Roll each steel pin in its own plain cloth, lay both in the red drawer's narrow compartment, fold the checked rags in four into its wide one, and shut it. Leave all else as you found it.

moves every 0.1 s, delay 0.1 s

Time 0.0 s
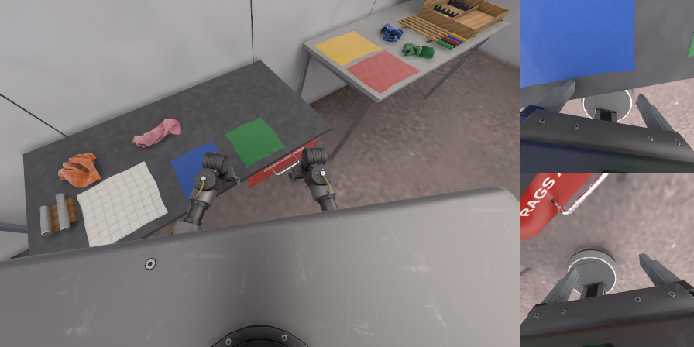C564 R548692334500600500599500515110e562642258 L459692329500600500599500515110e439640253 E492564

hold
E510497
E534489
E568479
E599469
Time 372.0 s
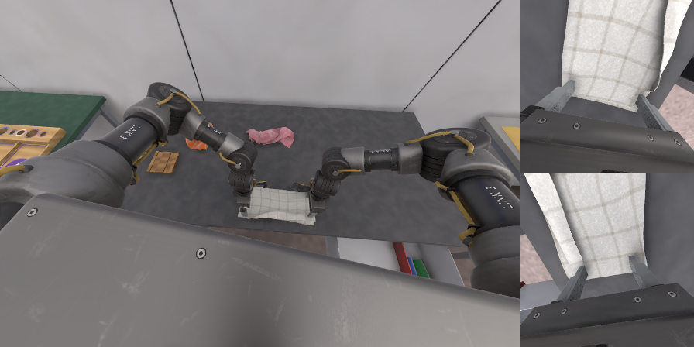C560 R552680314500600499507501600076e603578307 L484680318500600499493499400109e439578343 E512560

R501503505
R501503505501500500508
R501503506
R501503505500500500507
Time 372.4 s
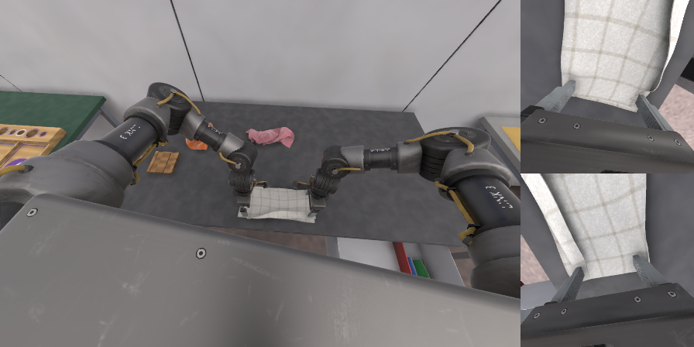C560 R552680315500600499507501600089e603578307 L484680318500600499493499400109e439578343 E512560

R501503506
R501503505500500500508
R501503505
R501503505500501500507
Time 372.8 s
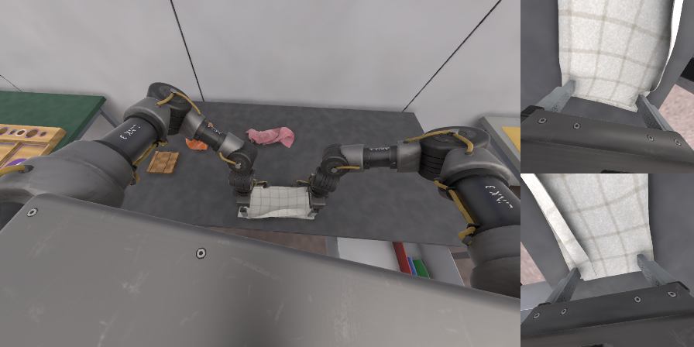C560 R552680317500600499507500600103e602578307 L484680318500600499493499400109e439578343 E512560

R501503505
R501503505
hold
hold
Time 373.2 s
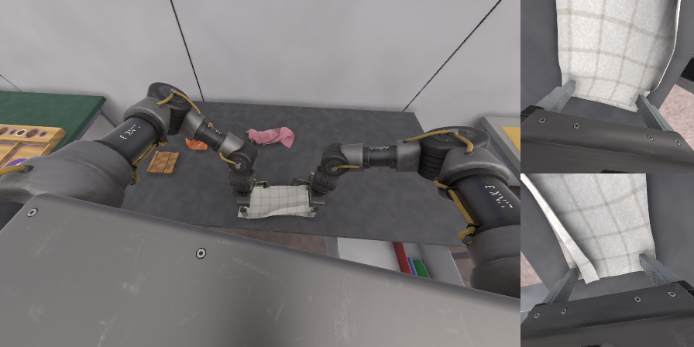C560 R552681319500600500508500600110e602578307 L484680318500600499493499400110e439578343 E512560

hold
hold
hold
hold
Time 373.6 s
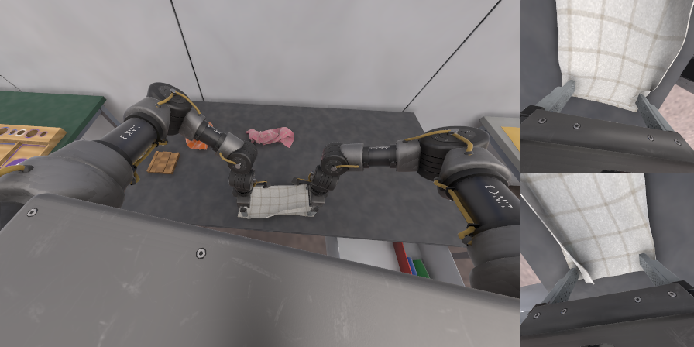C560 R552681319500600500508500600110e602578307 L484680318500600499493499400109e439578343 E512560

hold
hold
hold
hold
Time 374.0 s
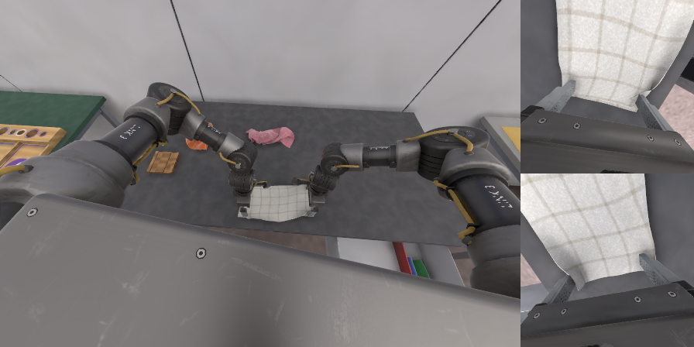C560 R552681319500600500508500600110e602578307 L484680318500600499493499400109e439578343 E512560

hold
R500500499 L500501499
R500498499499500500500 L500499498
R500497499 L500497497
R500495499500500500500 L500496496501500500500
hold
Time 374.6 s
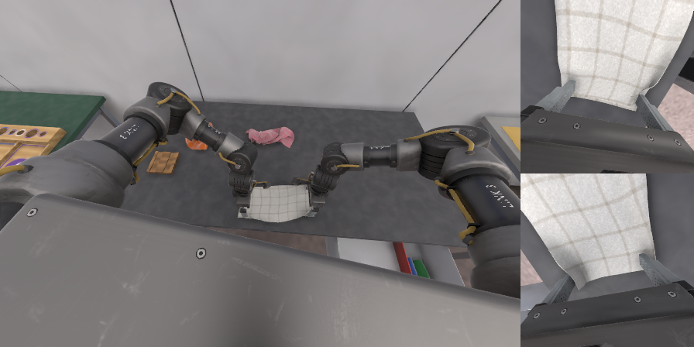C560 R552679318500600500507500600110e602577307 L484679317500600500493500400110e439577343 E512560

hold
hold
hold
hold
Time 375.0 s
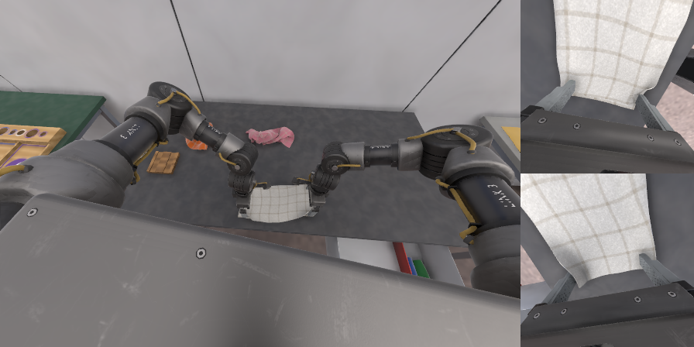C560 R552679318500600500507500600110e602577307 L484679317500600500493500400110e439577343 E512560

R500502500 L500502500
R500504499 L500503500
R500505499 L500504500
R500504500 L500503500
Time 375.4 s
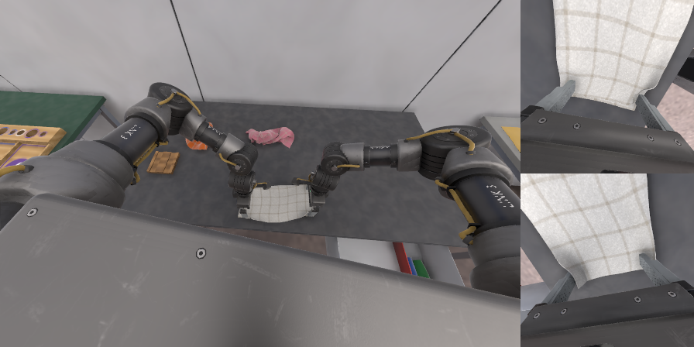C560 R552680318500600500508500600110e602578307 L484680317500600500493500400110e439578343 E512560

R500503500 L500503499
R500503501 L499503499
R500502504500498500500 L499503500500498500500
R500502509499496500500 L499503500500496500500
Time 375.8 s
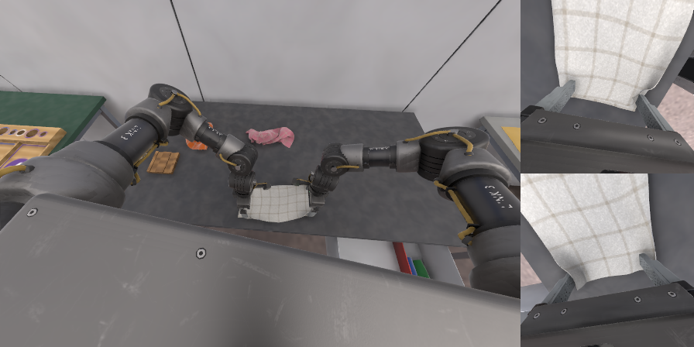C560 R552681319500600501507499600110e602578307 L484680317500600500494500400110e439578343 E512560

R499502512499495500500 L500503500500495500500
R499502514499494500500 L500503500500494500500
R498502517499492500500 L500503500500492500500
R498502521500491500500e488494507 L500503500500491500500
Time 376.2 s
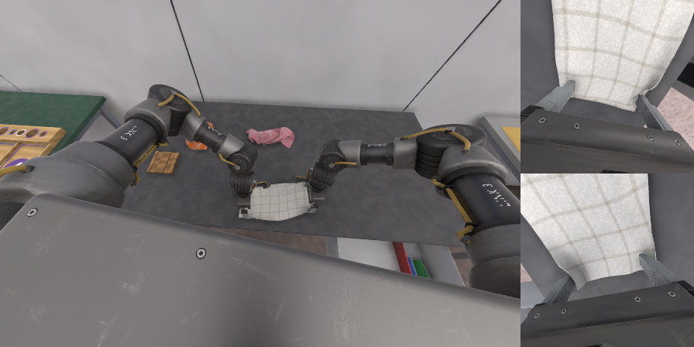C560 R552681324500600500499500600110e600577309 L484680317500600500501500400110e438579343 E512560

R497502524500490500500 L500503500500490500500
R496502525499489500500 L500503501500489500500
R495502525499489500500 L499503501500489500500
R493502524499490500500 L500503500500489500500
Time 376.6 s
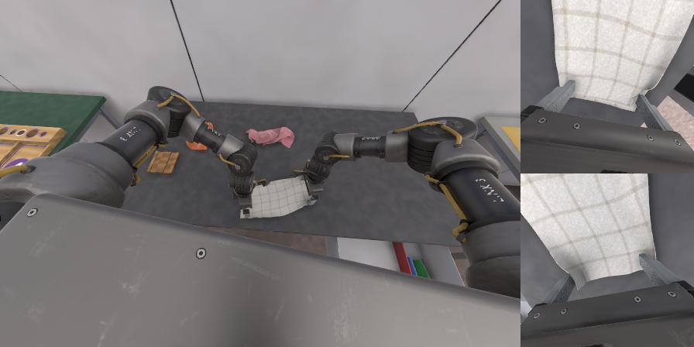C560 R550681333500600500485500599110e594575312 L484680317500600500515500401110e438580342 E512560

R493502524500490500500 L500503500500489500500
R492502524500489500500 L500503500500489500500
R492502524499489500500 L499503501500489500500e502501499
R491502523499490500500 L499503500500489500500
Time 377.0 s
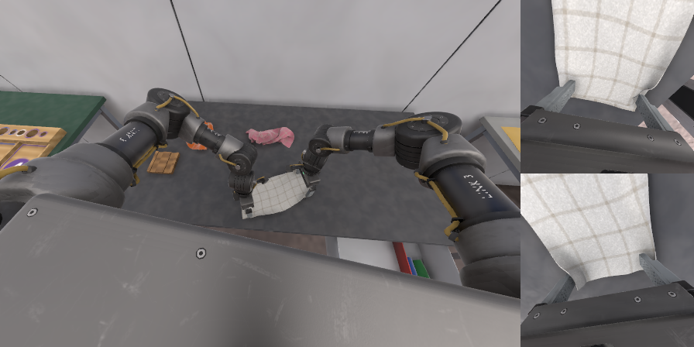C560 R547681342500600501471500596110e587574314 L484680317500600500528500404110e437580342 E512560

R490502521499491500500 L500503500500490500500
R491502518500491500500 L500503500500491500500
R492502515500493500500 L500503501500493500500
R493502512499494500500 L499503501500494501500
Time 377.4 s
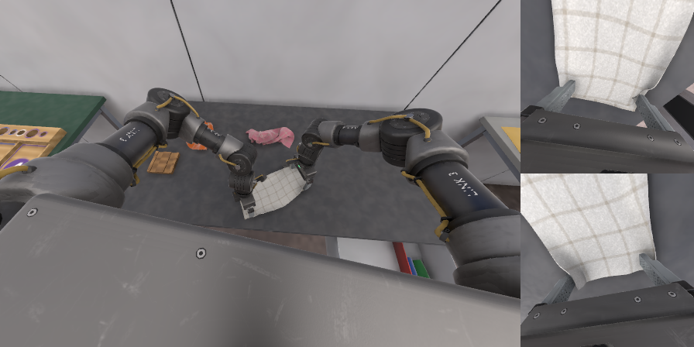C560 R544681350500600501461499592110e579574316 L484680317500600500539499408110e437581342 E512560

R495502509499495500500 L499503500500495501500
R496502507 L500503500500496500500
hold
hold
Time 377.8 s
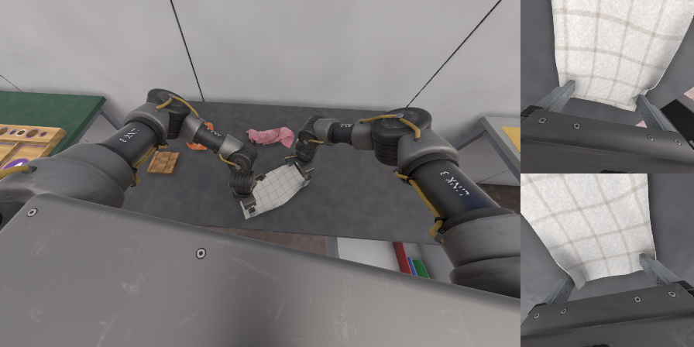C560 R543681352500600501457499590110e576574316 L484680317500600499543499410110e437581342 E512560

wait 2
R500495500 L500496500
R500488500 L499488500
R500479500 L500479500
R500473499 L500473500
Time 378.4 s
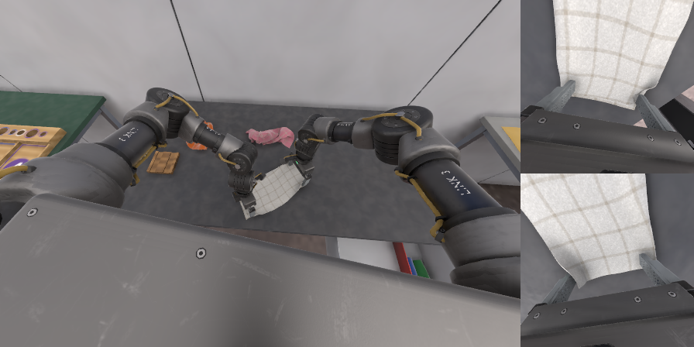C560 R543678352500600500457500590110e577571316 L484678316500600499544499410110e436578342 E512560

R500470499 L501471500
R500473499500499500500e507478503 L500473500
R500482500 L500482500
hold
